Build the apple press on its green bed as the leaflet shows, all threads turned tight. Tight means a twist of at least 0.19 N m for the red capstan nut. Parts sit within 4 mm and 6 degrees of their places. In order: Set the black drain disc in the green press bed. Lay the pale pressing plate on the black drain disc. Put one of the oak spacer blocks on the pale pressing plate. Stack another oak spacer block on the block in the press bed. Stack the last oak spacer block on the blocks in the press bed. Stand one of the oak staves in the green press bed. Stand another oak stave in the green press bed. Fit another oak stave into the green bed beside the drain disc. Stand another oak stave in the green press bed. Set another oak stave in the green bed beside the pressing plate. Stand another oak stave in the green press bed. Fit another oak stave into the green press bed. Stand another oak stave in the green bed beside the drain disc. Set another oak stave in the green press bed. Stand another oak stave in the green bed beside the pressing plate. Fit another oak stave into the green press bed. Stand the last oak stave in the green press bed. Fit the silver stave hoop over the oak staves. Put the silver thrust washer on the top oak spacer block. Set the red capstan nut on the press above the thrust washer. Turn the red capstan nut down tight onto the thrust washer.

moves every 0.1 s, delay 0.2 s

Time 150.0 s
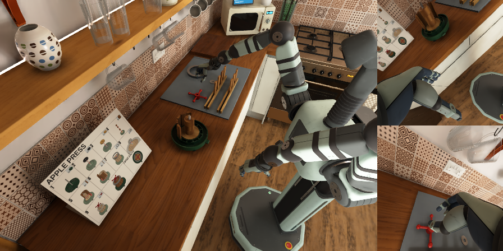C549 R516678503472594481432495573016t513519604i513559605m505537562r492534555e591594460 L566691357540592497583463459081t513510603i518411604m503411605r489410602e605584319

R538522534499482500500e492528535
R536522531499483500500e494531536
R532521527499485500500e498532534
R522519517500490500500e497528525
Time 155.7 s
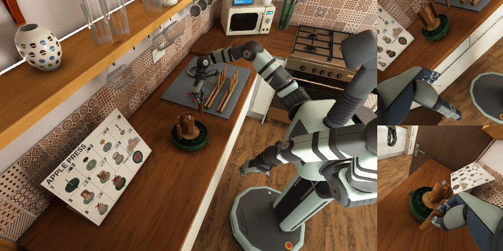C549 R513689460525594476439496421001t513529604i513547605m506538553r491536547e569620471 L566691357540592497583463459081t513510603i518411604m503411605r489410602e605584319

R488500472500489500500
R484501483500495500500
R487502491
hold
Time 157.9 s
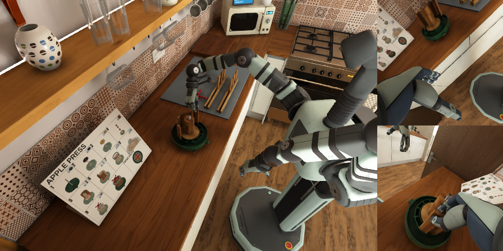C549 R506690447527594481453496412001t513529604i513547605m506538553r491536547e563624467 L566691357540592497583462459081t513510603i518411604m503411605r489410602e605584319

R501503496
R501505498500501501500
R501505499
R501505499
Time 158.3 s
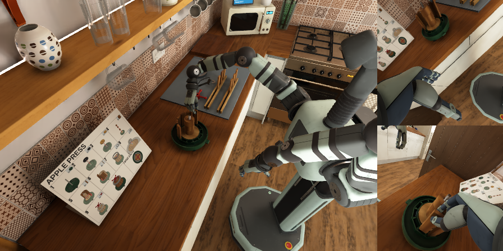C549 R505691446525595482451496413001t513529604i513547605m506538553r491536547e562623465 L566691357540592497583463459081t513510603i518411604m503411605r489410602e605584319

R502505499
R502504499
R502504498
R502505498
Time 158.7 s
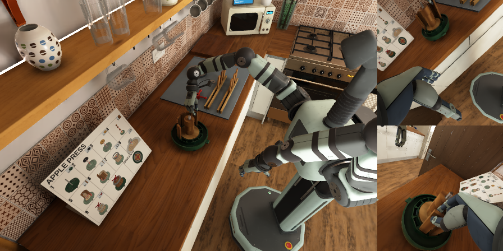C549 R505694446525595481450496413001t513529604i513547605m506538553r491536547e562624465 L566691357540592497583462459081t513510603i518411604m503411605r489410602e605584319

R502505499
R501505499
R501505499
R502503499
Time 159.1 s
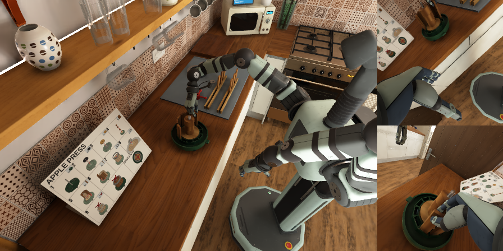C549 R505696446525595481450496413001t513529604i513547605m506538553r491536547e561625465 L566691357540592497583463459081t513510603i518411604m503411605r489410602e605584319

R502501499
hold
hold
Rt501504499i501496499
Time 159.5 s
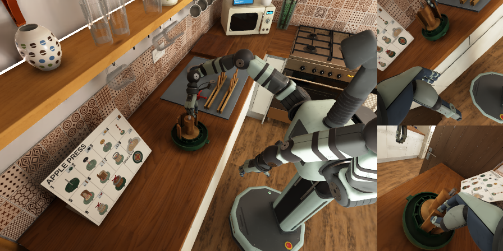C549 R505698446525595481450496413001t513529604i513547605m506538553r491536547e561626465 L566691357540592497583463459081t513510603i518411604m503411605r489410602e605584319

R501500499t499500500i500499500
Rt500499500i500501500
R502499499
R502498499t500499500i500501500
R502497499t500499500i500501500
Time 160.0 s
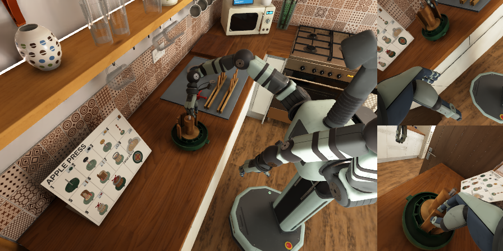C549 R505698446525595481450496413003t513528604i513548606m506538553r491536547e561626465 L566691357540592497583463459081t513510603i518411604m503411605r489410602e605584319

R502496499t500495500i499506500m500500501
R502494499t500492500i499510500m500501503r500499504
R502483499500503500500m500499504
R504473501500506500500t500496500m500498506r500499504
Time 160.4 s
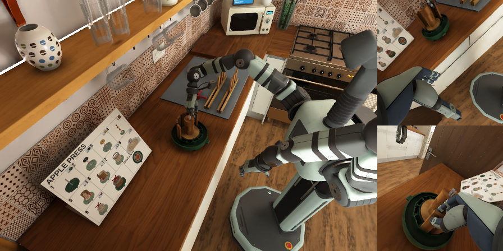C549 R505697446525595481450496413007t513525604i513552605m506538553r491536547e561625465 L566691357540592497583462459081t513510603i518411604m503411605r489410602e605584319

R516477510500512500500m500499504r500499504
R530488520500517500500m499501503r500499504
R539496528500519500500m500500502
R541499531499519500500m500500502r500500502
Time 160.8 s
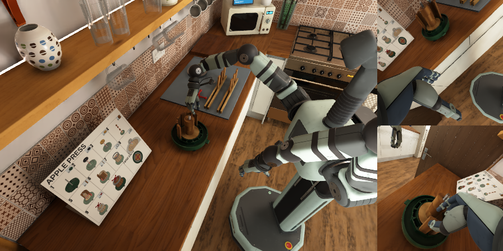C549 R509689449523595478440496420016t512520604i512559606m506537559r491534553e568614464 L565691357540592497583462459081t513510603i518411604m503411605r489410602e606584319

R542501531499520500500
R541501531500520500500m500500502
R540501532500520500500
R538501533500519500500
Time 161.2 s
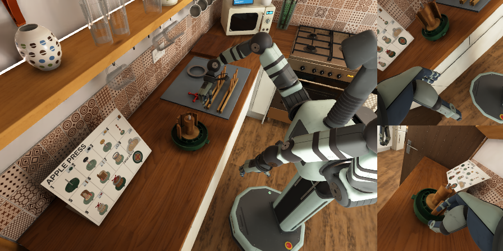C549 R525689462515595472420495440016t512520604i512559606m506537561r491534555e580603464 L566691357540592497583463459081t513510603i518411604m503411605r489410602e605584319

R537501535500519500500e516495508
R534501536500519499500e511498507
R531501538499520499500e506503508
R528501539500520500500e505506511
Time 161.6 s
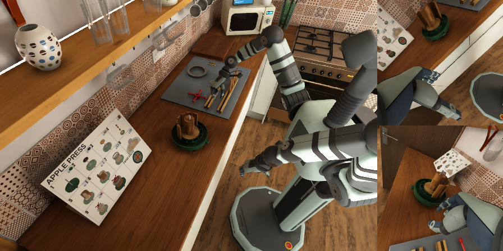C549 R541690476507595469406495465016t512520604i512559606m506537562r491534555e587600467 L566691357540592497583463459081t513510603i518411604m503411605r489410602e605584319

R527501541500520500500e510506515
R525501543500519500500
R523501545500519500500
R520502546500520500500e512510518
